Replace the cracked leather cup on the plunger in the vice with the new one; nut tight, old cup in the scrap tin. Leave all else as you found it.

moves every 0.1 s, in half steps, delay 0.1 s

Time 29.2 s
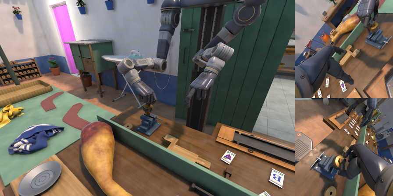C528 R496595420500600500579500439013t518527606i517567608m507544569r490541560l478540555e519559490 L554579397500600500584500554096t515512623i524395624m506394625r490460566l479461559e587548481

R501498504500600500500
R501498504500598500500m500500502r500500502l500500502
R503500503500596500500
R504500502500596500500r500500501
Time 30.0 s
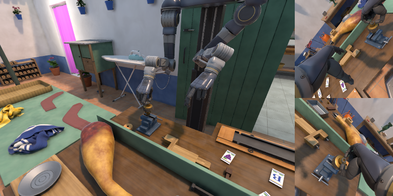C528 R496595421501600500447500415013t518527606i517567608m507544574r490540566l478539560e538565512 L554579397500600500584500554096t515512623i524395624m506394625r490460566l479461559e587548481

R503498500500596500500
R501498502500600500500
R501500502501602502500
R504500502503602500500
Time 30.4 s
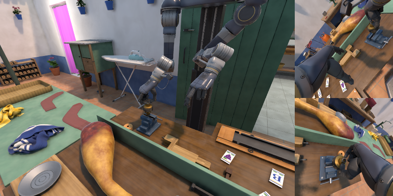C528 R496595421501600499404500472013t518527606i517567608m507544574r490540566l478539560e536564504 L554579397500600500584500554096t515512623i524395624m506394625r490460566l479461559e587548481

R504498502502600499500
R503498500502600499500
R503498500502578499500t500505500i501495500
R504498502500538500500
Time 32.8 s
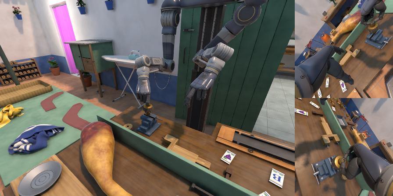C528 R496595420500600500510500401005t518533606i518561608m507545563r490541557l478541551e535565507 L554579397500600500584500554096t515512623i524395624m506394625r490460566l479461559e587548481

R503500500500398500500
R504500499498398501500
R504500502498400501500
R504500502500400500500
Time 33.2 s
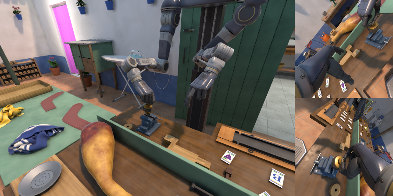C528 R496594420500600500577500436005t518533606i518561608m507545563r490542556l478542551e521560493 L554579397500600500584500554096t515512623i524395624m506394625r490460566l479461559e588548481

R504500502500400500500
R504500502498400501500
R504500502498402501500
R504500502500410500500t501506497i502492496r500501500
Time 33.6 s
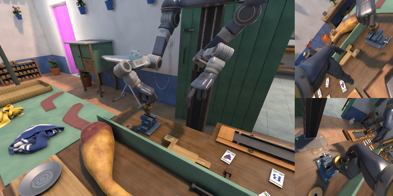C528 R497594419500600500600500507005t518533606i518561608m507545562r490542556l478542551e509551480 L554579396500600500584500554096t515512623i524395624m506394625r490460566l479461559e588548481

R503500503500446500500t500502499i500498499r500501500
R503500503500492500500t500499500i500501500r500499500
R500500503500544500500t500497500i500502500r500499500
R500500503498584501500t500496501i500504500
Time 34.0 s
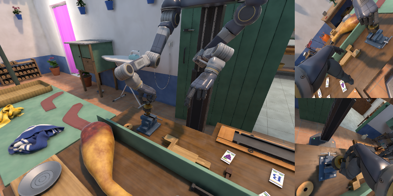C528 R497594419500600500595500533006t518532606i518561608m507545562r490542556l478542551e505545474 L554579396500600500584500554096t515512623i524395624m506394625r490460566l479461559e588548481

R500500503498598501500t499495501i499504500
R498498501499600498500t500498500i499504500m500500501r500500501l500500501
R500498500499600498500m500499505r500500503l500498503
R501498502500600500500m500499506r500499503l501497504
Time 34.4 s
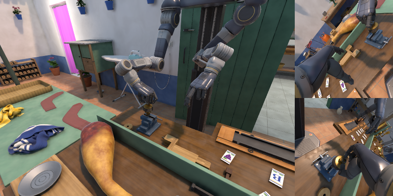C528 R496595420500600499592499460013t517528606i517566608m507545563r490542557l478542551e513555485 L554579397500600500584500554096t515512623i524395624m506394625r490460566l479461559e587548481

R501498502500600500500m500500506r500499506l501499503
R500500503500600500500t500499500m499500506r500499505l501500502
R501500504500600500500m499500505r500499504l500500502
R503498503500600500500r500500502
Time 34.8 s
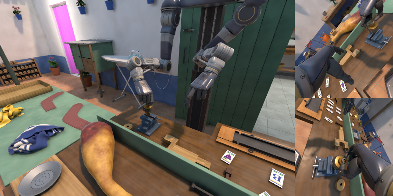C528 R496595420500600500538500408013t518527606i517567608m506544572r490540563l479540555e527563498 L554579397500600500584500554096t515512623i524395624m506394625r490460566l479461559e587548481

R503498503500598500500m500500502r500500502l500500502
R504500502500596500500r500500502
R504500502500592500500l500500502
R504498502500588500500
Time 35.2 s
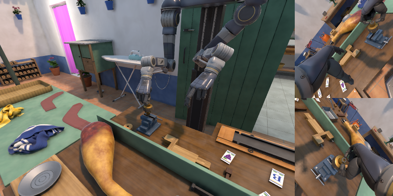C528 R496595421500600500466500406013t518527606i517567608m506543574r490540566l478540557e537565511 L554579397500600500584500554096t515512623i524395624m506394625r490460566l479461559e587548481

R503498500500590500500
R503500500500594500500l501500501
R503500500500598500500
R504500502500600500500
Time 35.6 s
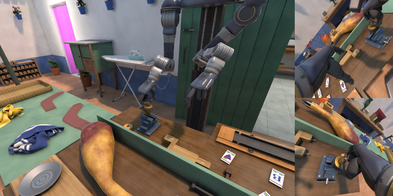C528 R496595421500600500414500450013t518527606i517567608m506543574r490540566l479539559e537565510 L554579397500600500584500554096t515512623i524395624m506394625r490460566l479461559e587548481

R504498502500602500500
R503498500502602499500
R503498500502602499500
R503498500502600499500t499501500i500499499
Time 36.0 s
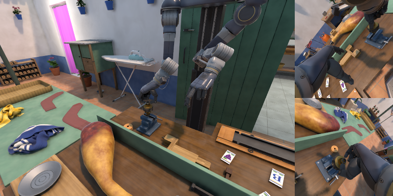C528 R497595421500600499403500524013t518527606i517567608m506543574r490540566l479539559e533562493 L554579397500600500584500554096t515512623i524395624m506394625r490460566l479461559e587548481

R504498502502574499500t500505500i501494499
R503498503502534499500i501495500
R501500504500510500500i500495500
Ri500495500
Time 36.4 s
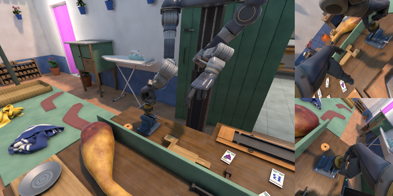C528 R497595421500600500423500563007t518531606i518563608m506543574r490540566l479539559e533557479 L554579396500600500584500554096t515512623i524395624m506394625r490460566l479461559e587548481

Ri501495500
Rt500499499i501498499
Rt500503498i501496497m500500498r500500498l500500499
Rt500508496i501493495m500500497r500500497l500500497
R503498500t501508496i501492495m500500497r500500497
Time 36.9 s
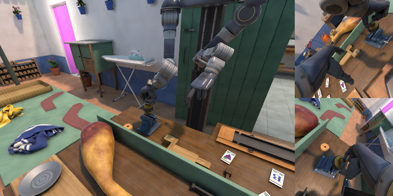C528 R497595421500600500423500564005t518532606i519560607m506544573r490540565l479540558e533557479 L554579397500600500584500554096t515512623i524395624m506394625r490460566l479461559e587548481

R503498500t501509496i502490495m500500497r500500497l501500498
Ri502489495m500500497r500500497l501501498
Rm500500497r500500497l500501498
R502500499m500500497r500500497l500500498
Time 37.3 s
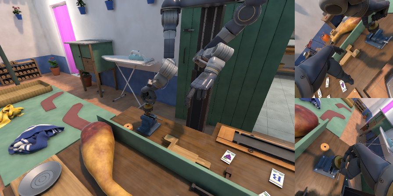C528 R497595421500600500423500564004t518533606i519560608m506544569r490540561l479540555e533557479 L554579397500600500584500554096t515512623i524395624m506394625r490460566l479461559e587548481

Rm500500497r500500497l500500498
R503500500500490500500
R500500500500452500500m500500497r500501498l500501498
R500500500500416500500
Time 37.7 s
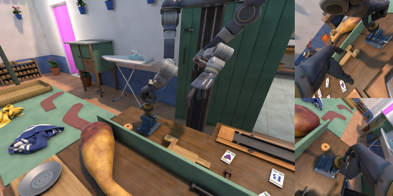C528 R497595421500600500418500557004t518533606i518560608m506544566r490540558l479540553e533557480 L554579397500600500584500554096t515512623i524395624m506394625r490460566l479461559e587548481

R500500500500402500500
R500500500500398500500m500501499r499501499l500501499
R500500500500398500500
R502500499498398501500
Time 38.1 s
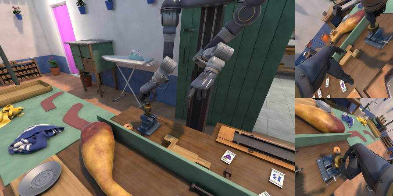C528 R496595421501600500401501488005t518533606i518560608m506544563r490541557l478542551e534563497 L554579397500600500584500554096t515512623i524395624m506394625r490460566l479461559e587548481

R502500499498400501500r500502499
R502500499498404501500
R503500500498408501500
R504500499500410503500
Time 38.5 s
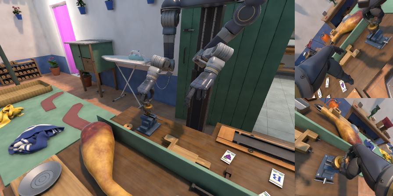C528 R496595421501600500435501424005t518533606i518560608m506545563r490543556l478542551e537565511 L554579397500600500584500554096t515512623i524395624m506394625r490460566l479461559e587548481

R504500499500410503500
R504500499500408500500
R504500499500406500500
R504500499498402501500
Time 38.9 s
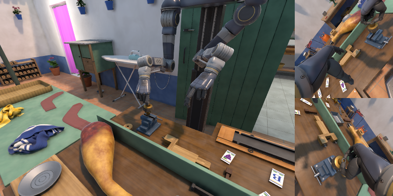C528 R496594420501600500499500400005t518533606i518560608m506545563r490543556l478542551e536565508 L554579397500600500584500554096t515512623i524395624m506394625r490460566l479461559e587548481

R504500499498400501500
R506500500500398500500
R506500500500398500500
R506500500498400501500
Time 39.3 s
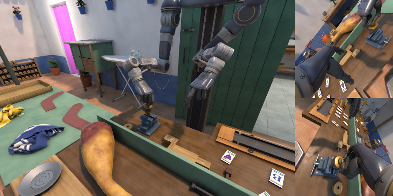C528 R496594420501600500568500427005t518533606i518560608m506545563r490543556l478542551e523561495 L554579397500600500584500554096t515512623i524395624m506394625r490460566l479461559e587548481

R506500500498400501500
R506500500500400500500
R507500502500400500500
R507500502498400501500
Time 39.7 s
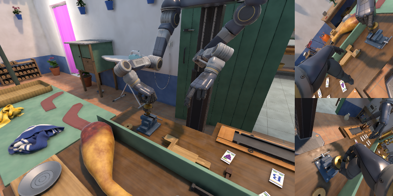C528 R496594419501600500600499495005t518533606i518560608m506545563r490543556l478542551e510552482 L554579397500600500584500554096t515512623i524395624m506394625r490460566l479461559e588548481

R504500502498422501500t500504498i501494497
R503500503500462500500t499500500i500500501
R503500503500514500500t500498500i500502500
R501500502500564500500t500497500i500503500
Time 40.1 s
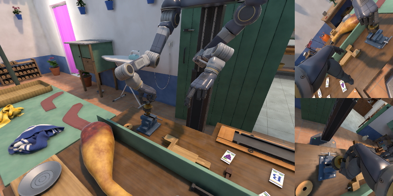C528 R497594419500600500593500538005t518532606i518561609m506545563r490543556l478542551e504544473 L554579396500600500584500554096t515512623i524395624m506394625r490460566l479461559e588548481

R498500501500592500500t500496501i499504499
R497500503500602500500t500495501i499505500m500499503r500499502l500499501
R500498503498602501500t500497500m500500506r500497503l501497503
R501498502498602501500t500500499m500500506r500498506l500499504
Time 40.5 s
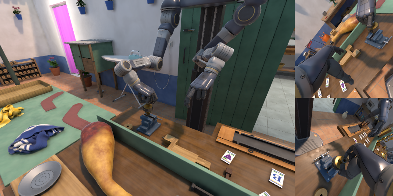C528 R496595420500600500596500471013t518527607i517566608m506544565r490542557l478541551e510553483 L554579397500600500584500554096t515512623i524395624m506394625r490460566l479461559e588548481

R500500503500602500500t499501499m500500506r500499504l500499503
R500500503500600500500m500499505l500499505
R501500502500600500500i500500499r500500502l501499504
R503498503500600500500m500500502r500500502l501500504
